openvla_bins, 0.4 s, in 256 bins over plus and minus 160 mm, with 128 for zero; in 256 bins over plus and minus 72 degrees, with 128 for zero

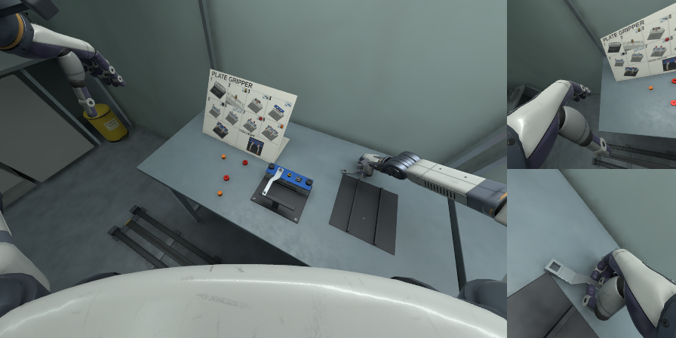R 479 14 764, -1 57 82, 12 -81 57, 2, tips 18 34 105, 18 59 106, 6 44 70, -10 40 62, -21 39 56. L -331 -166 379, 0 58 82, -1 82 -58, 96, tips 15 12 123, 21 -106 124, 4 -106 125, -13 -107 122, -28 -104 102. Camera 627, 0 -58 -82

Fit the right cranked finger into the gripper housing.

118 120 108 128 118 113 0 129 128 128 129 127 128 128 128 126 128 129 126 127 128 127 128 128 128 128 128 128 255 128 128 128 128 128 128 128 128 128 128 128 128 128 128 128
